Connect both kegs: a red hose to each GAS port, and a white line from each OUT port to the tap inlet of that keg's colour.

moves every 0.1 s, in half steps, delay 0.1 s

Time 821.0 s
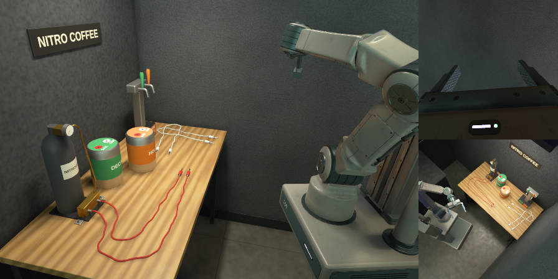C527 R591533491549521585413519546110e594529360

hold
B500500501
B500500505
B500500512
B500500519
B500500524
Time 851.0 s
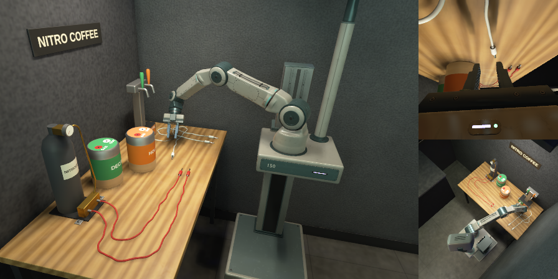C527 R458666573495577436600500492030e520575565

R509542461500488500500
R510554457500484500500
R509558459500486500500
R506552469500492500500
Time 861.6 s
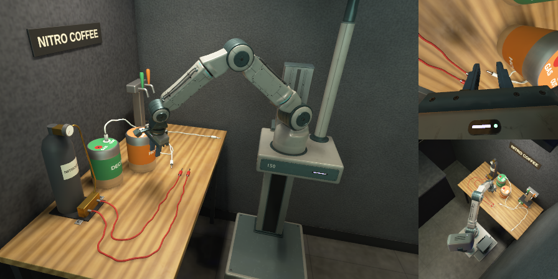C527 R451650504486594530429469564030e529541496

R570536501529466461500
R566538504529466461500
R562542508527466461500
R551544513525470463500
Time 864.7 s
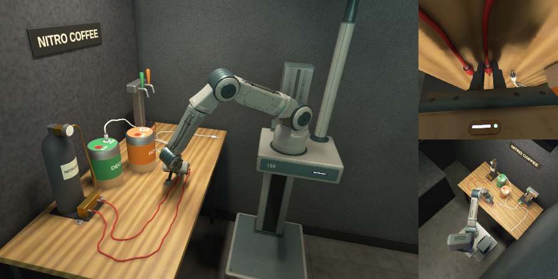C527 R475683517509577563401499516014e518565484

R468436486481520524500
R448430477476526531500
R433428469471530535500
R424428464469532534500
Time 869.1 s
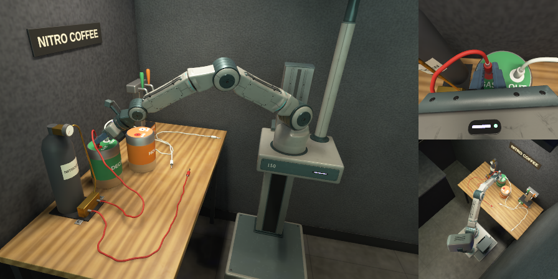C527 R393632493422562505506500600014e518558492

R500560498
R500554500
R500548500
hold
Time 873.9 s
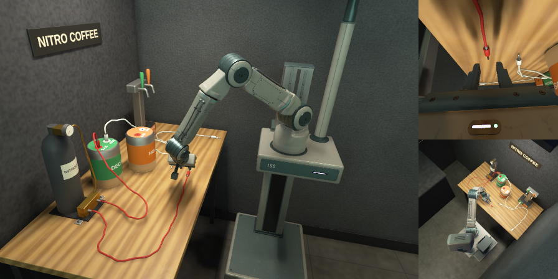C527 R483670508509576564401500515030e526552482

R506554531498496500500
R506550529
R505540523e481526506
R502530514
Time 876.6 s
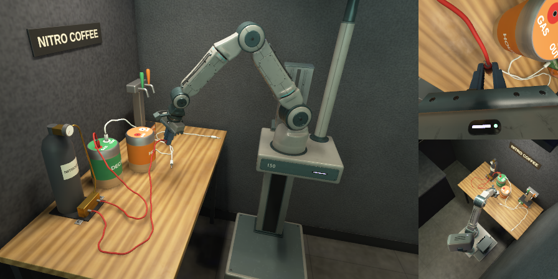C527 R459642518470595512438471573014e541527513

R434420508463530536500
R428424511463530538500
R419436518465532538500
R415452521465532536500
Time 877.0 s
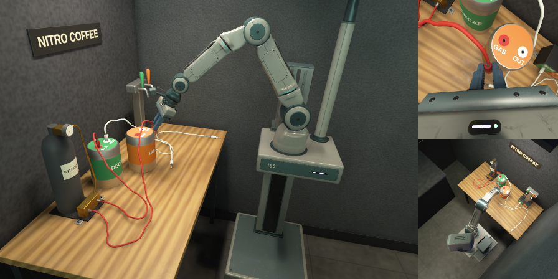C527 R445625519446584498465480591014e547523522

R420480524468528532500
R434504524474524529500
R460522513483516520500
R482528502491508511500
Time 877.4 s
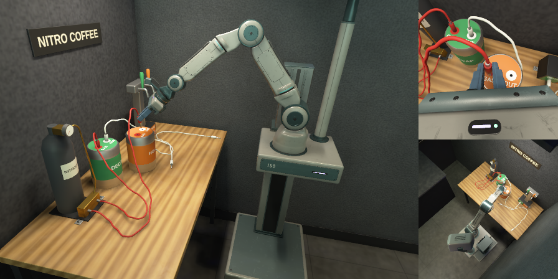C527 R428619525427568494488496599014e542527531

R494520499495502505500
R500508502
hold
hold
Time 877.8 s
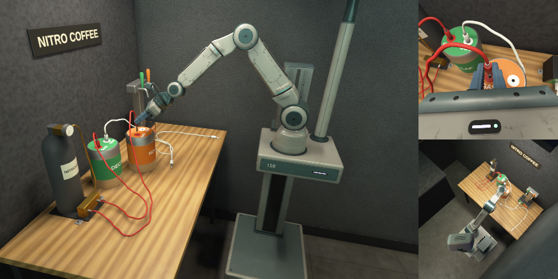C527 R425623525423564494492500600014e539530535

hold
hold
R500508500
R498516500
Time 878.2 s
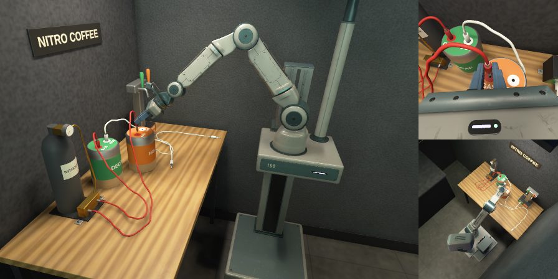C527 R426623525423564494492500600014e539530535

R498518500
R498514500
R500512500
R500510500
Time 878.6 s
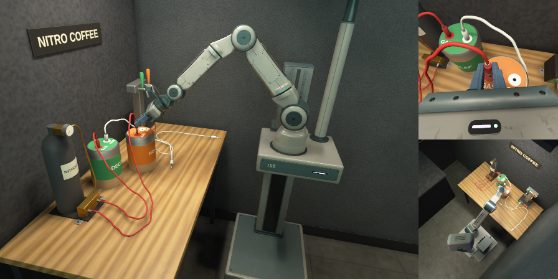C527 R425626525424564494492500600014e537532536

R502510500
R502510500
R500508500
hold
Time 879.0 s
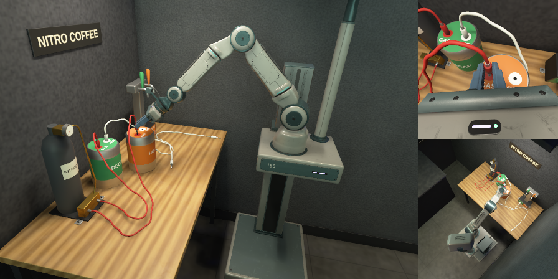C527 R425629525423564494492500600014e536533536

hold
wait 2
R500510500
R500520500
R500526500
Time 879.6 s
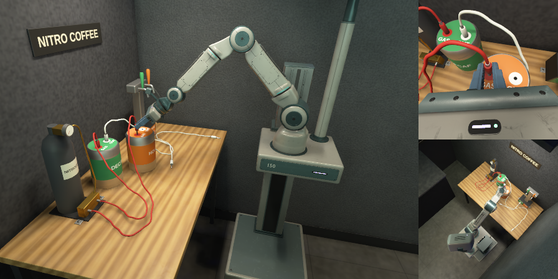C527 R425630525424564494492500600014e536534537

R500530500
R500532500
R500540500
R500546500
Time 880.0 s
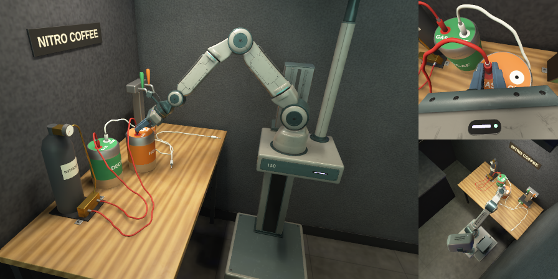C527 R425633525422562494492500600014e534536538

R500536500
R500538500
hold
hold
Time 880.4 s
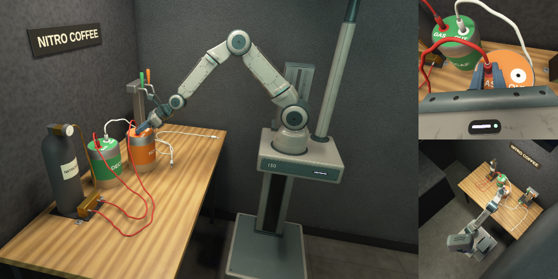C527 R425635525421561493492500600014e532537540

R500524500
R500512500
R500504500
R500498500
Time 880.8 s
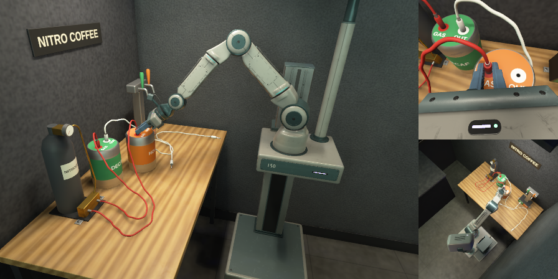C527 R425635525422562493492500600014e533537539

hold
R500496500
hold
hold
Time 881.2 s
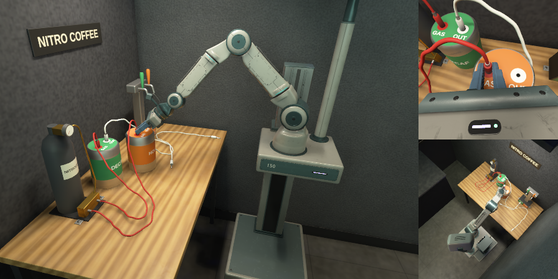C527 R425635525424564494492500600014e533536538

R500496500500500500516
hold
hold
hold
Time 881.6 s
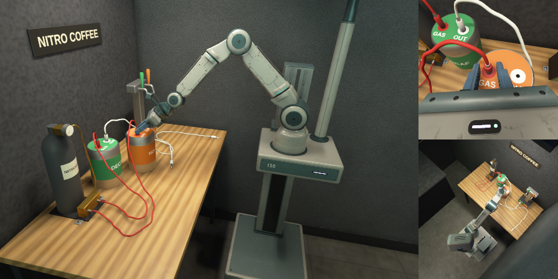C527 R425635525424564494492500600030e533536538

R512496502
R534482502
R542478505504500497500
R534486504511500489500
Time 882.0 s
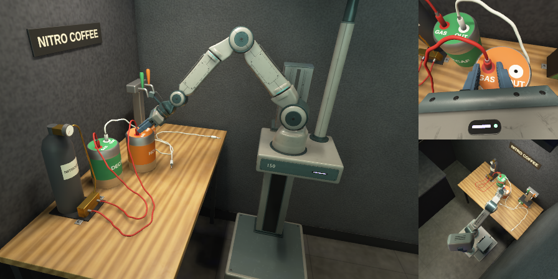C527 R430632526424564494492500600030e536534538

R526498503519498480500
R528498506523496475500
R535494511528490469500
R546494516529484461500
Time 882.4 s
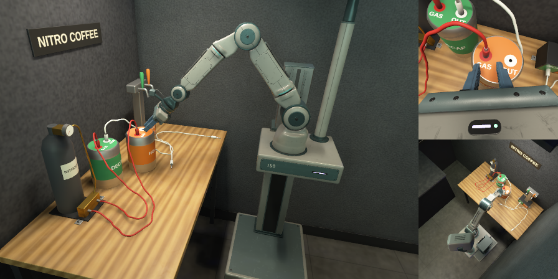C527 R436631527434575502488487598030e540528526

R554502521525476459500
R557510527519466458500
R554522533511458461500
R544532534500452468500
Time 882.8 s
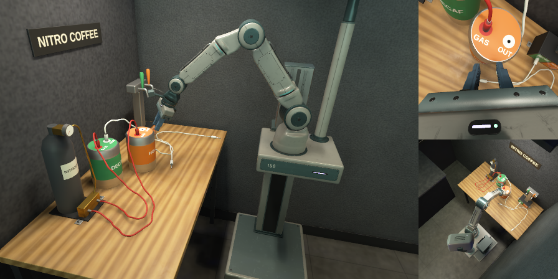C527 R447632531458590504463478590030e542526519

R534540533493448475500
R526540534486446480500
R520542531484446484500
R516542532481444488500
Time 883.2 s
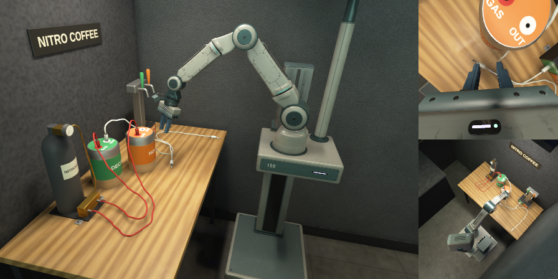C527 R455641539478596483425495566030e538533541

R514542530481444494500
R512544530480444497500
R512546530480444499500
R510552530480444501500
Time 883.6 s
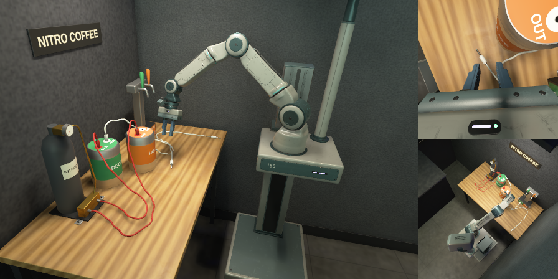C527 R457649545491593466407504535030e535542555

R509558527479446505500
R507564521481450508500
R507562511485458508500
R506554499491470507500
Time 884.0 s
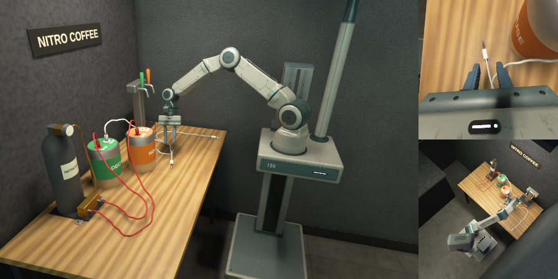C527 R459662550504587451400503497030e530559569

R505536495496484503500
R501516496
R500504498
hold
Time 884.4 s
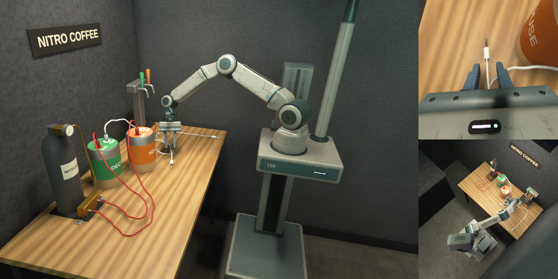C527 R460668549507586449401500486030e527568572

hold
hold
R505518491500502500500
R509538479500504500500
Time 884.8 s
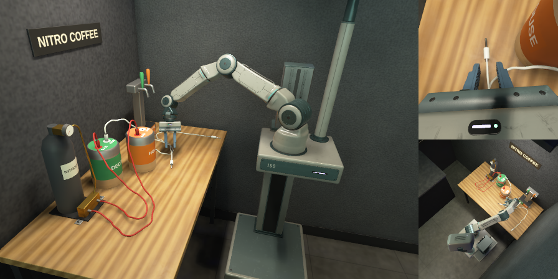C527 R460669549507586449401500487030e527568572

R510552471500506500500
R506556470500506500500
R505552474
R503542480
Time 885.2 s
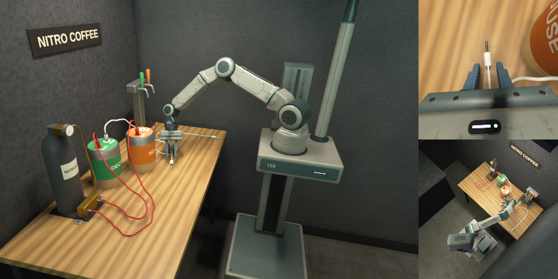C527 R461679543505586449400500490030e525571571

R502530484
R501520490
R501510494
R500504498
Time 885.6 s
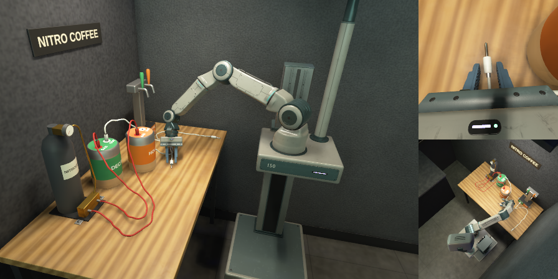C527 R462685540505586449400500490030e523575571

R500502500500502500470
hold
R498504500500500502500
hold
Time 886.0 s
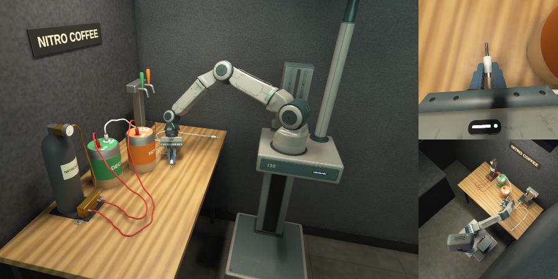C527 R462685541505586449400501491014e524575571

hold
hold
R506480501499506496500
R518458504495514491500
R540442515492528485500
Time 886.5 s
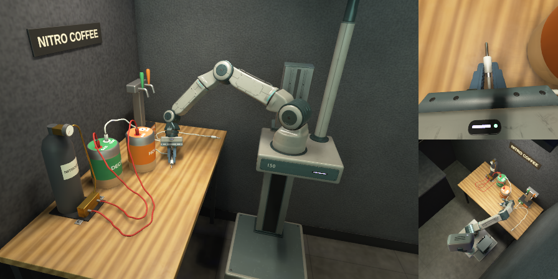C527 R462684540505585448400501492014e524574571

R565440528493542479500
R580448540495552479500
R584460549498556484500
R581470563504558488500
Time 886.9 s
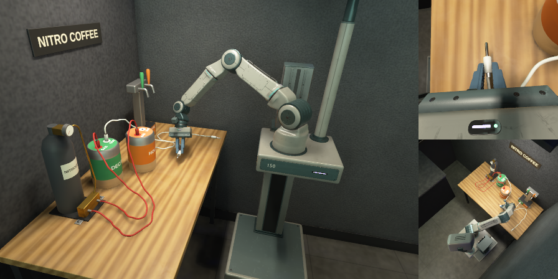C527 R474672546500583444403514520014e535560576

R569472577507560493500
R538474594508560497500
R507476606508560499500
R468482607510558503500
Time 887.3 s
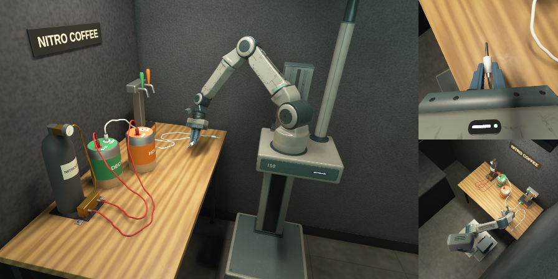C527 R488666562481585451422517560014e552546579

R440490603509558505500
R421500597509558507500
R414510590509556509500
R411524581509556509500
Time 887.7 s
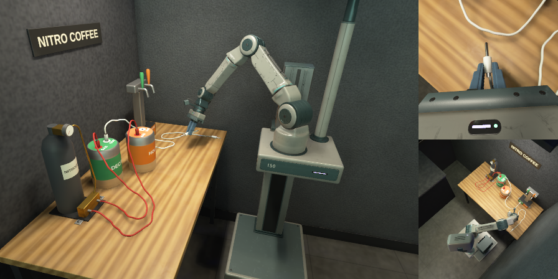C527 R477664584461587469455511588014e554546581

R410532577509554511500
R410542571508552513500
R414546562508548513500
R421546548507542511500
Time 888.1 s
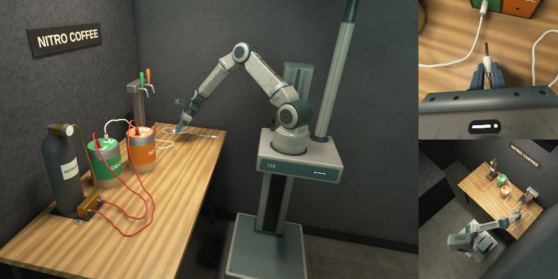C527 R459670601447584493492504600014e545556582

R431542536505536511500
R447534523503524508500
R462524513501514504500
R477512503502506502500
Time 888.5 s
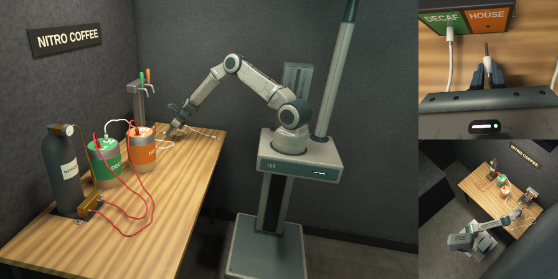C527 R445679610441580510517501598014e536568581

hold
hold
hold
R488500502
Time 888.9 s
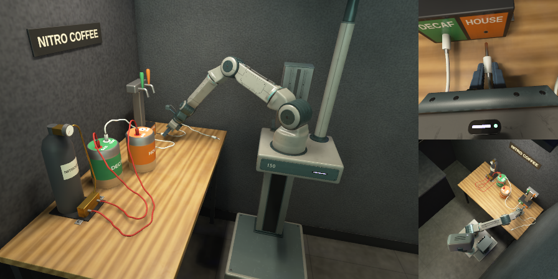C527 R442680610441580512520500598014e534570580

R477498507
R477498505
R483498504
R490500503
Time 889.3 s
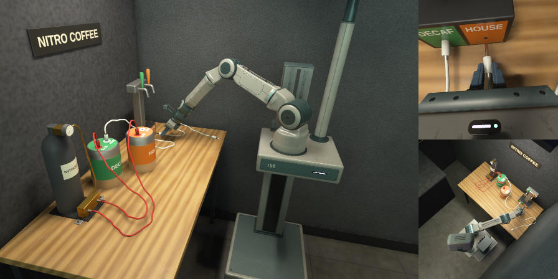C527 R438680611441580512520500598014e530572577

R490500503
R490500501
R490500503
R492500501
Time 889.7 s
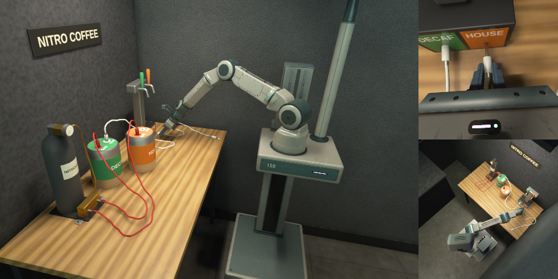C527 R436680612441580512520500598014e528573576

hold
hold
hold
R492500503
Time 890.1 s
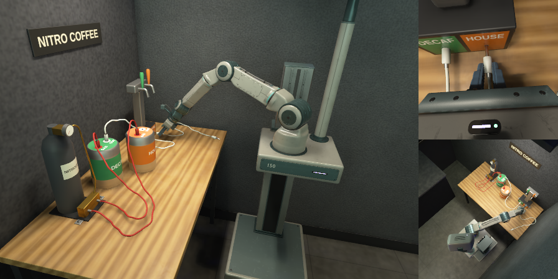C527 R435680612441580512520500598014e527574576

R483500504
R479500505
R475498507
R471500506
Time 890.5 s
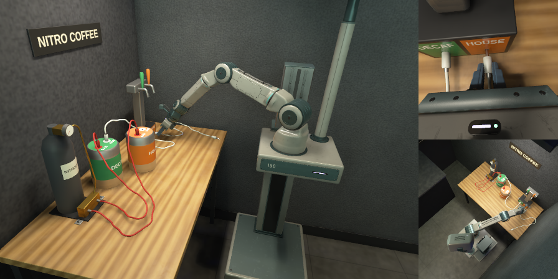C527 R432680612441580511520500598014e525576574

R469498506
R463498509
R458498511
R471500506
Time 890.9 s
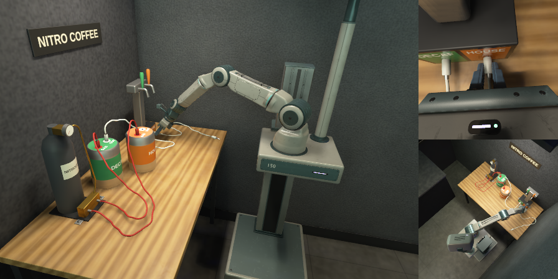C527 R429680613442581511519501598015e522578571

hold
hold
R485500504
R494498501
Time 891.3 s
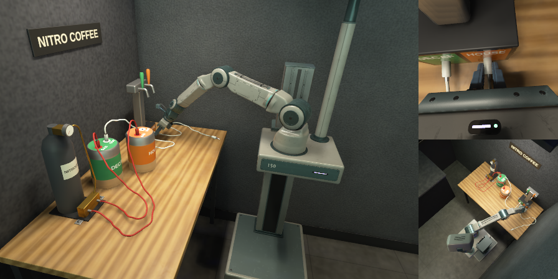C527 R428680613443581511520500598014e521579570

R500498500
R504498501
hold
hold
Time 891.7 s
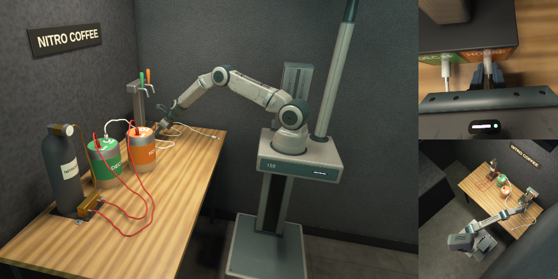C527 R428680613441580512520500598014e522578571

R504498499500500500516
hold
hold
hold
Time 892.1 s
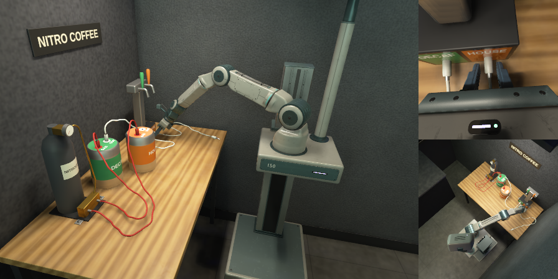C527 R429680613441580512520500598030e523578571

R504498501
R514478500
R529458498498500498500
R545454498495502489500
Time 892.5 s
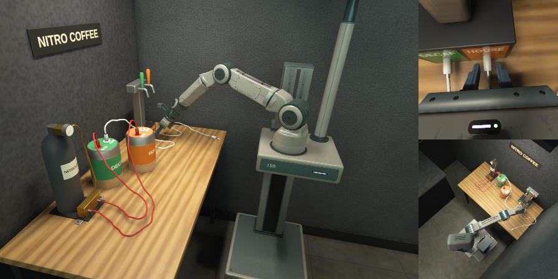C527 R431677613441580512520500598030e524576572

R561464500491506479500e492448453
R584482503484510466500e483460443
R608494508482512455500
R624502512480512451500
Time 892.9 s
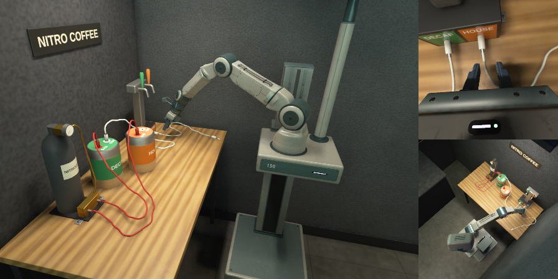C527 R446671613457590508526504597030e524565565

R625502512478514449500
R626494508479514447500
R624482506479514447500
R624472506479514447500
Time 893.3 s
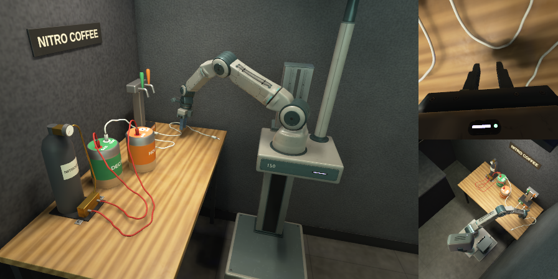C527 R472670615492600495537507593030e522563560

R624466508477514447500
R624466510477514445500
R622470509477514445500
R612484508479514447500
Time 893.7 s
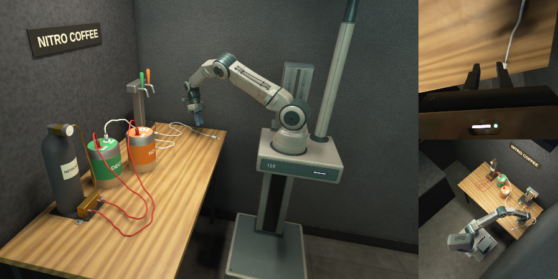C527 R498663617528594478549506587030e523565563

R596500508482512453500
R566518504486510466500
R536526501491506479500
R514520500493502489500
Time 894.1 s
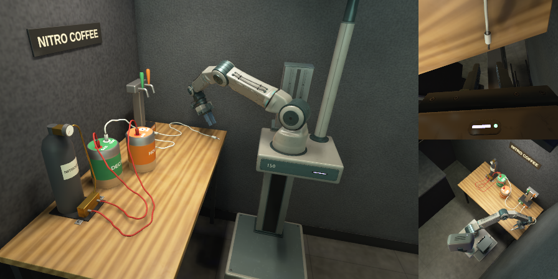C527 R515664618550579464557501582030e523575570

R504508501
R502502500500500498500
hold
hold
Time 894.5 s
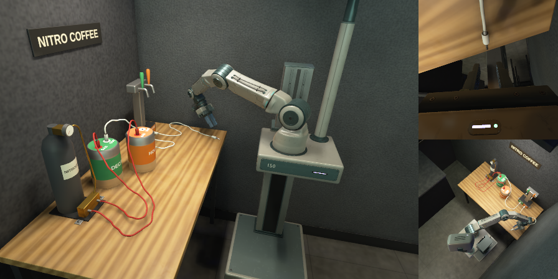C527 R516666618553576463557500582030e522580572

R500520498
R503544494
R503562494500498500500
R502564496
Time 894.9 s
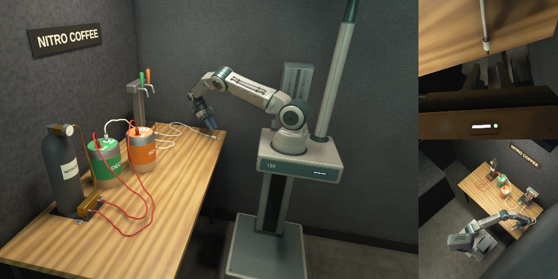C527 R516672617553576463557500582030e522582572

R500558498
R500548498
R500534500
R500522500
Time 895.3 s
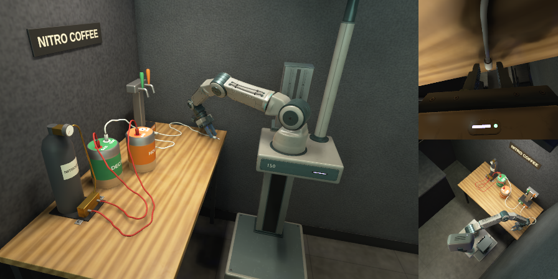C527 R516684617553576463557500582030e521592574

R498510500
hold
R500508500500498502470
hold
